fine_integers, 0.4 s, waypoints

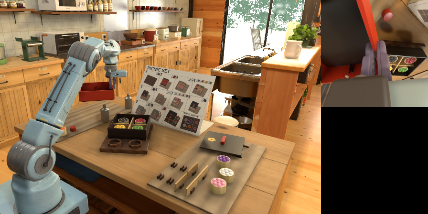R 629 189 175, -1 0 -100, 75 -66 -1, 4. Base. Camera -310 -752 563, 78 52 -36, 56 -83 2
62936,18868,17516,-28565,-12989,163,443,0,0,0

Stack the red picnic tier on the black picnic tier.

61147,11403,18824,-23706,-20596,390,13,1,-9,0
